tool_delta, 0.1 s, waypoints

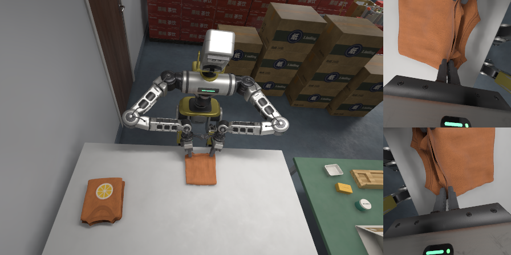R 92 1034 608, 20 93 -30, 2 -31 -95, 7. L 223 1035 617, -19 93 -31, -2 31 95, 4. Base. Camera 1892, 8 78 62, 100 -10 0

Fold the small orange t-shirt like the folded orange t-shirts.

R503516480501501501501 L504484480499500500497 B500500500
